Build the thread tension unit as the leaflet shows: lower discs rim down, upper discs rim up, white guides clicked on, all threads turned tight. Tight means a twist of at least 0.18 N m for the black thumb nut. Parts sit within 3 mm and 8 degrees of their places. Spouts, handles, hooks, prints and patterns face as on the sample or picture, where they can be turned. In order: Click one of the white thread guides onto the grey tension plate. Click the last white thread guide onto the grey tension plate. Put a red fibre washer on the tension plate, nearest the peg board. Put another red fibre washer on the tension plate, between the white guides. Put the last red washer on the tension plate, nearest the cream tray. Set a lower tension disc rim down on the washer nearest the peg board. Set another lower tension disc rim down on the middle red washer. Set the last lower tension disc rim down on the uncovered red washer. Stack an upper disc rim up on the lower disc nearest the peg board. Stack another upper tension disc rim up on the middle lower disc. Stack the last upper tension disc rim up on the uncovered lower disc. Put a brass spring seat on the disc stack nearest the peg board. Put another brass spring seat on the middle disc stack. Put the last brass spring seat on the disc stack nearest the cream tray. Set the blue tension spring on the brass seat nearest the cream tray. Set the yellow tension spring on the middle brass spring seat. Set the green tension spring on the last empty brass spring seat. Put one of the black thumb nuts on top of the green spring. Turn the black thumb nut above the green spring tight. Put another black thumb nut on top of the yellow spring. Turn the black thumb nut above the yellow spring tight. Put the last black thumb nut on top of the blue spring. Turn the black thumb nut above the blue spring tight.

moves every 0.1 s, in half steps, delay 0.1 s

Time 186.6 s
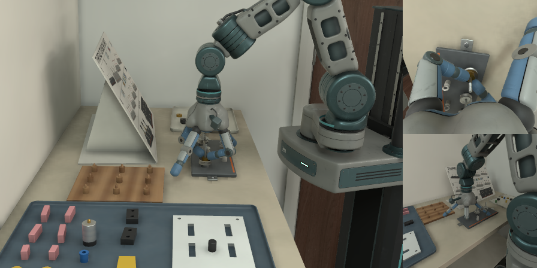C518 R509619558500600500417500556010t500486628i626500636m500515628r373500635e565509557

R500502500
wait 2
Rt500502498m500497497
R500500500t500499500m500499500
Rt500498500m500502500
R500498500t500495500m500505500
R500496500t500489500m500511500r501500501
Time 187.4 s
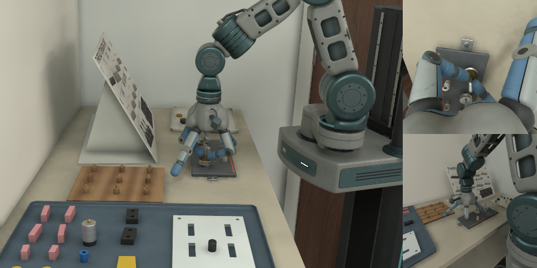C518 R509619558500600500417500556012t500485628i626500636m500515628r373500635e565509557

R500494500t500491500i499500501m500509500r502500502
R500482500
R499470502m500502500r502500502
R501462504i499500501
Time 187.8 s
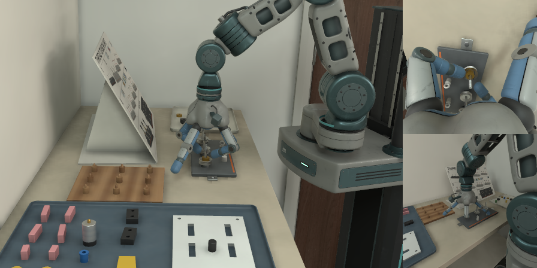C518 R509616558500600500417500556031t500475628i625500637m500525628r374500636e566508557

R499460508
R498468525r501500501
R497478544
R496486564
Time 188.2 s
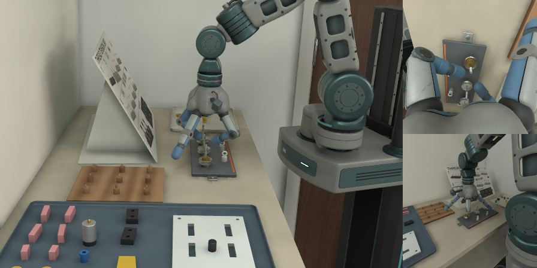C518 R509609561500600500417500556031t500475628i625500638m500525628r375500638e570506557

R498492582
R497496599500506500500
R495498609501514498500
R494500612501532498500
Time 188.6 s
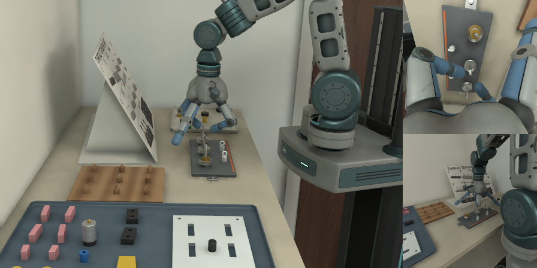C518 R508607577500600500418500557031t500475628i624500638m500525628r376500638e569506561

R492500612503546499500
R492500612502554501500e464510542
R490500611502558501500
R490500611502558501500
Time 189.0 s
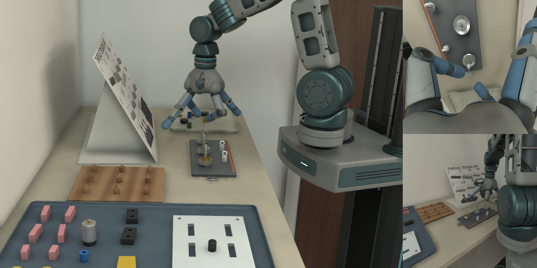C518 R506607604500600500443501582031t500475628i624500638m500525628r376500638e561507569

R484500611501556498500
R484500611501556498500
R484500611502556501500
R480500610502556501500
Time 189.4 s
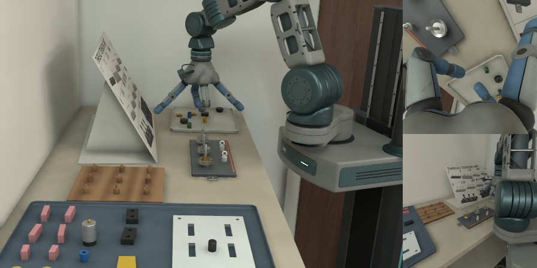C518 R503607628502600500482501598031t500475628i624500638m500525628r376500638e550510581

R477500611500556500500
R476500610500556500500
R476500608502552501500e458534576
R474500601502538501500e461538573
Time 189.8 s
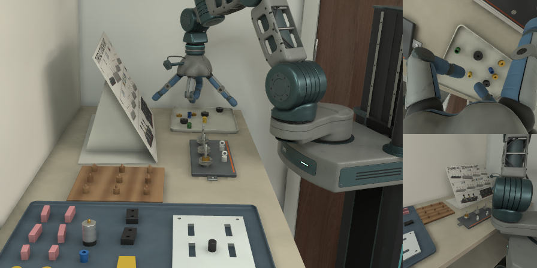C518 R499607652502600499524501597031t500475628i624500638m500525628r376500638e539514597

R474502591502524501500
R474502572502512501500
R477502547
R478506515
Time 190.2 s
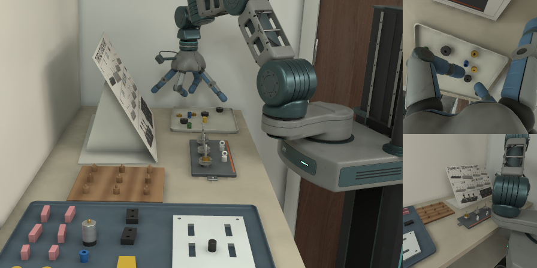C518 R493607669502600499540500592031t500475628i624500638m500525628r376500638e531521611

R479516494
R484524490
R492526493
R499518497
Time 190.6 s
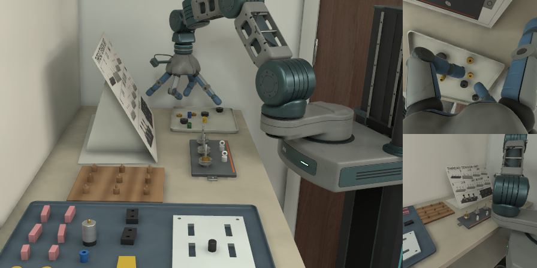C518 R489611669502600499539500592031t500475628i624500638m500525628r376500638e528524614

hold
R500500500
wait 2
R498502499
R498506499
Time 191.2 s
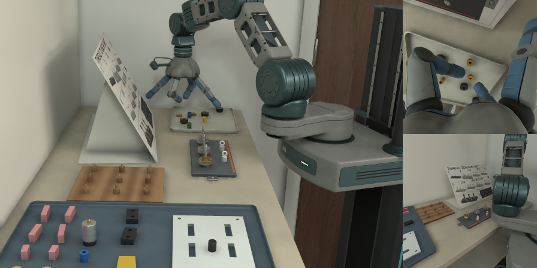C518 R489613669502600500539500592031t500475628i624500638m500525628r376500638e528524614

R496510499
R495510496
R495510496
R497510497
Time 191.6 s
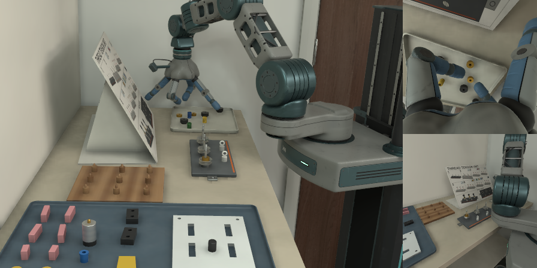C518 R489614669502600499539500592031t500475628i624500638m500525628r376500638e527525614

R496510499
R498510499
R498512499
R500512500
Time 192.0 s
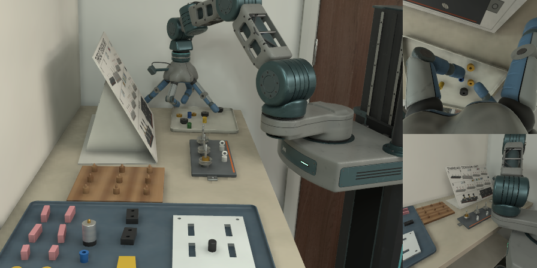C518 R488617668502600500539500592031t500475628i624500638m500525628r376500638e527526614

R500512500
R500512500
R500512500
R498510499
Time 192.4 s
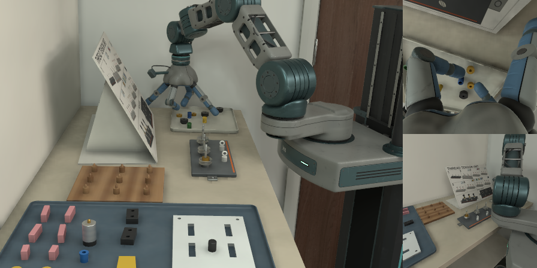C518 R488619668502600499539500592031t500475628i624500638m500525628r376500638e526527615

R498510499
R498510499
R500512500
R500512500
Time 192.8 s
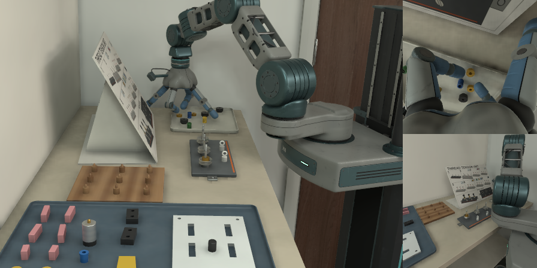C518 R487622668502600499539500592031t500475628i624500638m500525628r376500638e526528615

R500512500
R500512500
R501512498
hold
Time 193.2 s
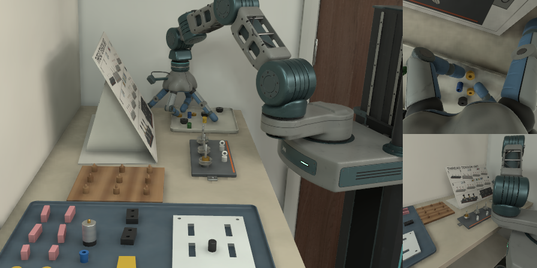C518 R487624668502600499539500592031t500475628i624500638m500525628r376500638e525529616

R500504500i501500499r499500499
Rr501500500
Rr501500500
Rr501500501
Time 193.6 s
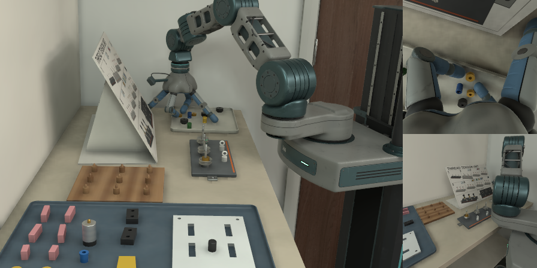C518 R487625668502600499539500592031t500475628i626500637m500525628r375500637e525529616

Rr501500501
Ri499500501
Rr502500502
Rt500503500i497500502m500497500
R502502501t500505500i498500502m500495500
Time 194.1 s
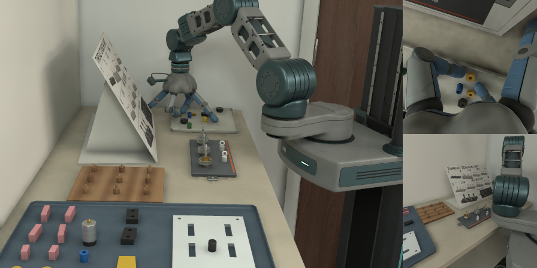C518 R487625668502600499539500592031t500475628i626500636m500525628r375500637e525529616

R503502499t500505500m500495500r501500501
Rt500505500m500495500
Rt500505500m500495500
Rt500505500m500495500
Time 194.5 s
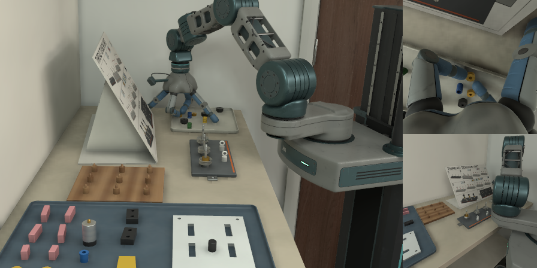C518 R488625668502600499539500592019t500481628i626500636m500519628r375500637e525529616

Rt500505500m500495500
Rt500505500m500495500
Rt500505500m500495500
Rt500501498m500498498r502500502
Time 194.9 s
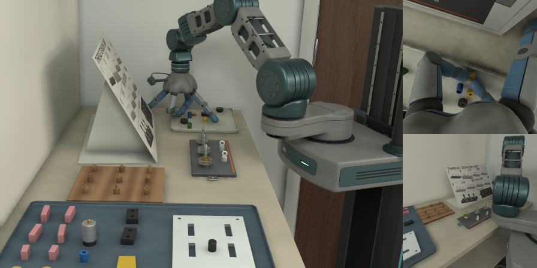C518 R488625668502600500539500592010t500486628i625500637m500515628r375500637e525529616

Rt500502497i496500504m500497496r506500505
Ri495500505r507500506
Rt500503498i494500506m500496497
Ri493500506
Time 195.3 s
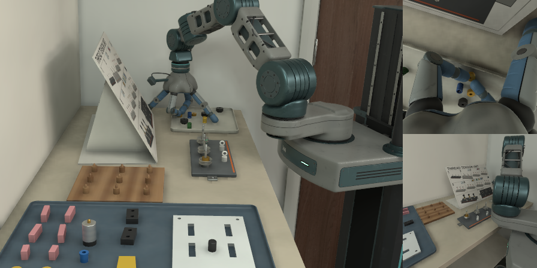C518 R488625668502600500539500592009t500486627i624500638m500515627r376500638e525529616

Rt500503498i493500506m500495497
hold
Rt500504497m500494495
hold
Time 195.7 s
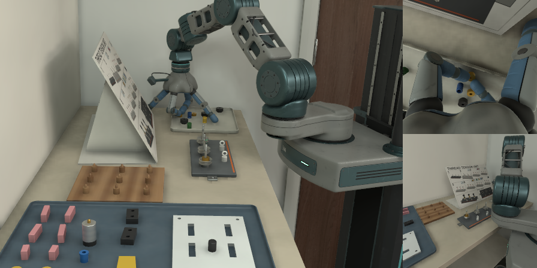C518 R488625668501600500539500592009t500487628i623500639m500515628r376500638e526529616

Rt500504496m500493494
R500504500
Ri501500499r499500499
Rt500504497i503500497r497500497
Ri503500497r496500497
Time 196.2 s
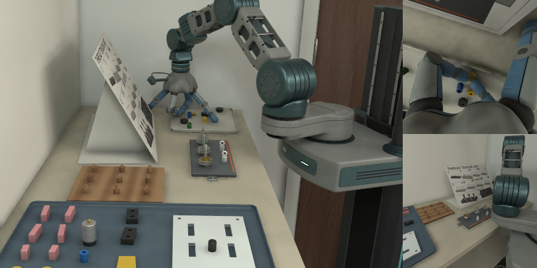C518 R488625668501600500539500592009t500487627i623500639m500515628r376500638e526529616

hold
Ri499500501
Rr501500501
Rr501500500
hold
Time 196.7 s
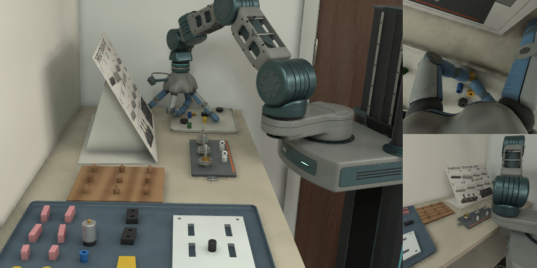C518 R488625668502600500539500592009t500487628i625500637m500514628r373500635e526529616

hold
hold
R500496500r502500502
R500486500i498500502m500496497
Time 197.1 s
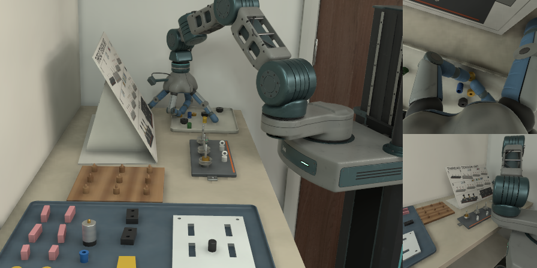C518 R488625668502600499539500592009t500487628i625500637m500514628r376500637e525529616

R502472501r502500502
R507462498i501500500
R516456497m500495496
R523458495
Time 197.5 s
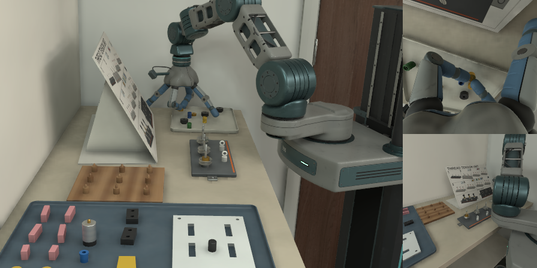C518 R488620668502600500539500592009t500487627i624500638m500515629r378500639e527526615

R528468487
R530478475
R526482456
R522484438500502500500
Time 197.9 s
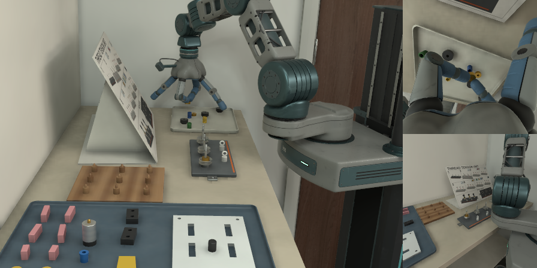C518 R495612664501600500539500592009t500488627i625500637m500515629r378500639e532521610

R520486420500504500500e535478438
R518486407498506499500
R517488398498506499500
R515490397500506500500
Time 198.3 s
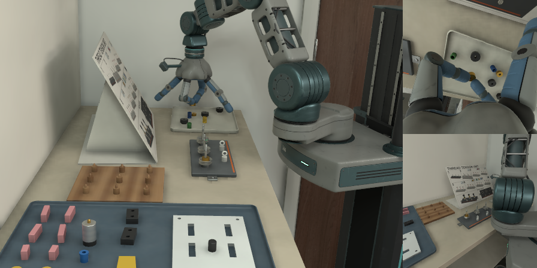C518 R499609646501600499542500591009t500488627i625500637m500515629r378500639e539516597

R514490397500506500500
R514490395500508500500
R514490395498506499500
R515490397498506499500
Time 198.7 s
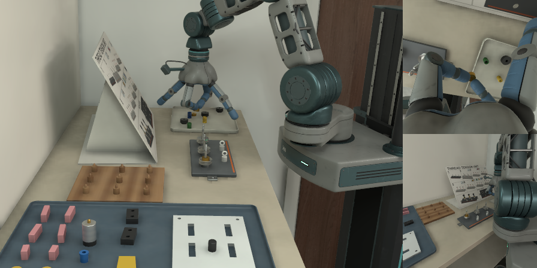C518 R502607623500600500547500588009t500488627i625500637m500515629r378500639e549510582

R514492397500506500500
R514494395500506500500
R514494395
R513492398498504499500
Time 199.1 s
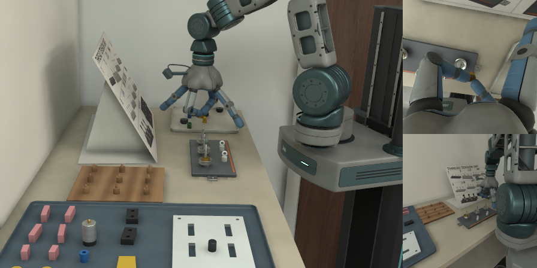C518 R505605601500600501551500586009t500488627i625500637m500515629r378500639e559506570

R512496407
R512500419
R509504439
R505508457
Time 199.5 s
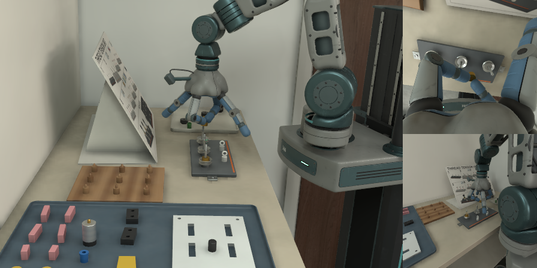C518 R508605582500600500552500586009t500488627i625500637m500515629r378500639e567505562

R502512475
R501512490
R501508498
R500504500
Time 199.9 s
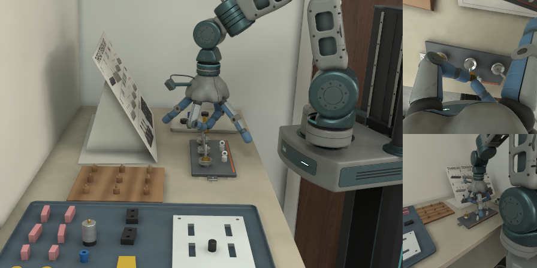C518 R508607577500600500552500586009t500488627i625500637m500515629r378500639e568505561

hold
hold
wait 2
R498504499
R498506499
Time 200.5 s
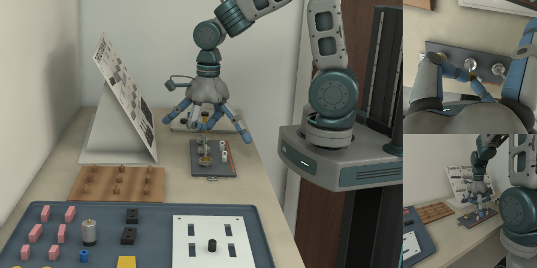C518 R508608577500600500552500586009t500488627i625500637m500515629r378500639e568505561

R498508499
R500508500
R500506500
R500506500
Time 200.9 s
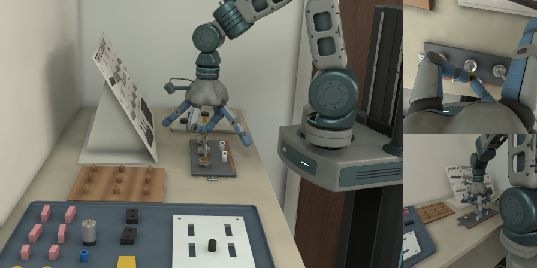C518 R508609577500600500552500586009t500488627i625500637m500515629r378500639e567505561

R500510500
R500512500
R500510500
R500510500
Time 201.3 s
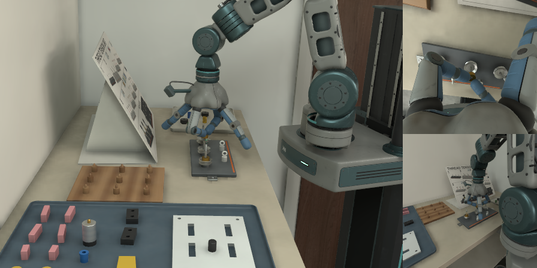C518 R508611577500600500552500586009t500488627i625500637m500515629r378500639e566505562

R500512500
R500510500e499508502
R500508500
R502508501
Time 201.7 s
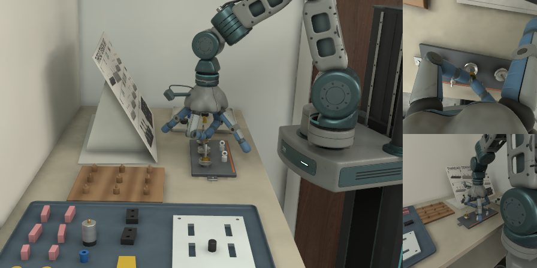C518 R508614577500600500552500586009t500488627i625500637m500515629r378500639e565506562

R500510500
R500510500
R500510500
R500512500
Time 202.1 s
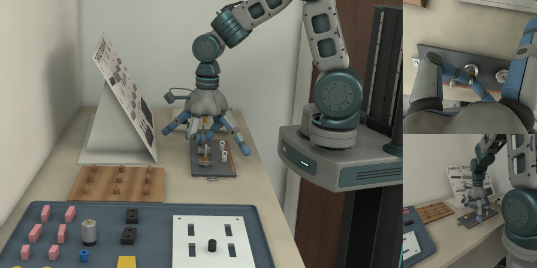C518 R508616577500600500552500586009t500488627i625500637m500515629r378500639e564507562

R500512500
R502510501
R502510501
R500510500
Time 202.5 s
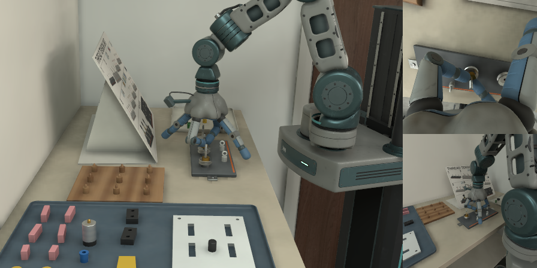C518 R508618577500600500552500586009t500488627i625500637m500515629r378500639e562507563

R500508500
hold
Rr499500500
hold
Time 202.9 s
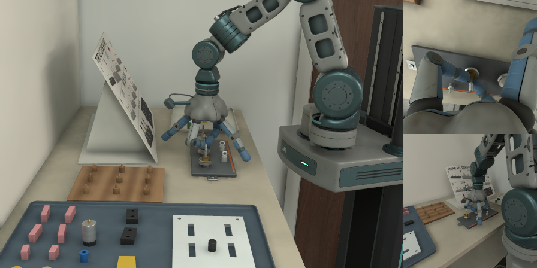C518 R508619577500600500552500586009t500487627i625500637m500515628r378500639e562508563

Rr498500499
Rr497500497
Rt500502498m500498498r499500499
R500500500t500500499m500500501r501500501
Rt500498500m500502500
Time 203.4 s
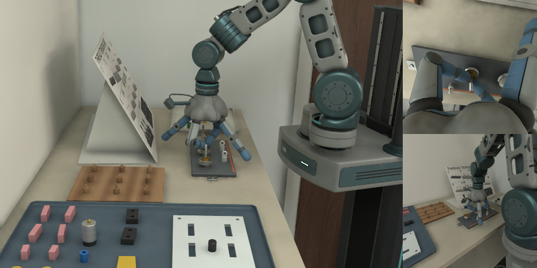C518 R508619577500600500552500586009t500487627i625500637m500515628r375500637e562508563

R500498500t500495500m500505500
R500496500t500488501m500511500
Rt500490500i499500500m500509499r500500499
R500490500i499500501m500506500r499500499
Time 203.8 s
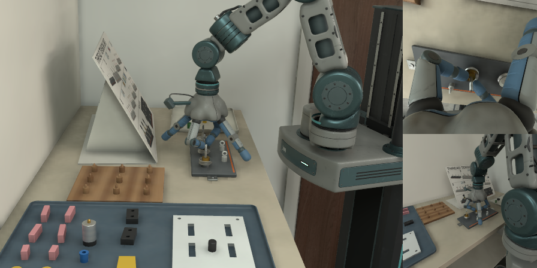C518 R508619577500600500552500586018t500482627i625500637m500519628r377500639e562508563

R500476500
R499460502
R500452506
R498454516
